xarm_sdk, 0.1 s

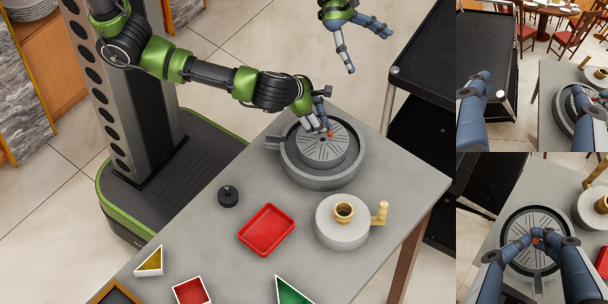R 547 15 139, 45 22 -86, 44 -90 0, 0, tips 0 -8 144, 12 6 145, -12 8 146. L 540 217 210, 85 -7 -52, -7 -100 3, 126, tips 0 75 145, 12 -74 147, -12 -74 147. Base. Camera 1087 -926 1624, -38 42 -83, 80 60 -6
right.set_servo_cartesian([546.7, 14.7, 138.9, 179.9, -30.1, 26.1])
right.set_gripper_position(0)
right.move_thumb(0.0, -7.5, 144.1)
right.move_index(11.5, 6.4, 145.2)
right.move_middle(-11.5, 8.4, 145.6)
left.set_servo_cartesian([539.5, 217.2, 209.8, 176.6, -58.4, -0.9])
left.set_gripper_position(850)
left.move_thumb(0.0, 75.2, 145.4)
left.move_index(11.5, -74.1, 146.5)
left.move_middle(-11.5, -74.1, 146.5)
base.move(0.0, 0.0, 0.0)

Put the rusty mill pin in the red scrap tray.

right.set_servo_cartesian([546.6, 14.4, 140.9, 180.0, -30.1, 26.1])
right.move_thumb(0.0, -3.5, 142.1)
right.move_index(11.5, 3.8, 144.0)
right.move_middle(-11.5, 4.4, 144.6)
left.set_servo_cartesian([539.8, 217.2, 209.8, 176.7, -58.4, -0.9])
base.move(-0.1, -0.1, 0.0)
